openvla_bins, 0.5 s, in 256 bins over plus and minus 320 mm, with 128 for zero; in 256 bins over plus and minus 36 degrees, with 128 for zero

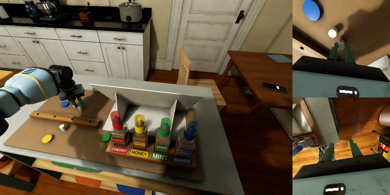R 438 35 322, 0 71 71, 99 11 -11, 49. L -379 41 692, 0 71 70, 94 -23 24, 21. Base. Head -1 45. Camera 574, 0 -71 -71

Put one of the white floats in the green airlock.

128 128 128 128 128 128 113 128 124 124 128 128 128 34 128 128 128 128 128
